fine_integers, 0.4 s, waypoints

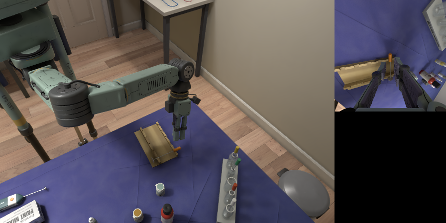R 693 225 82, 25 -31 -92, 88 -33 35, 20. Base. Camera 1028 -198 802, -45 50 -74, 74 68 0
69319,22481,8206,22759,15189,473,2006,0,0,0

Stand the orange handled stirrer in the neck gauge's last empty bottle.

69460,22292,7719,22766,15179,487,2005,-8,1,0
